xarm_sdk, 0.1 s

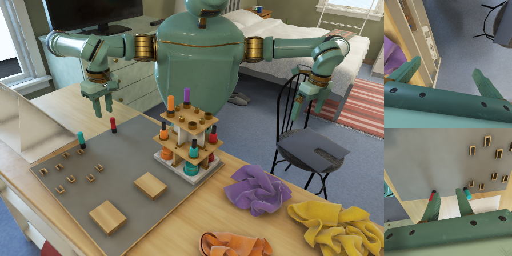R 442 -361 172, -3 -4 -100, 76 -65 0, 33. L 477 344 174, 0 0 -100, -38 92 0, 110. Camera 1190 -161 634, -81 11 -58, 10 99 5
right.set_servo_cartesian([441.7, -361.4, 172.3, 179.9, 2.9, 49.6])
right.set_gripper_position(259)
left.set_servo_cartesian([477.3, 344.1, 173.9, -180.0, -0.1, -157.4])
left.set_gripper_position(850)

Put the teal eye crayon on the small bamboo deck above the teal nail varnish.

right.set_servo_cartesian([438.6, -403.2, 147.4, 179.9, 1.8, 49.6])
left.set_servo_cartesian([477.2, 344.2, 173.9, -180.0, -0.1, -157.3])
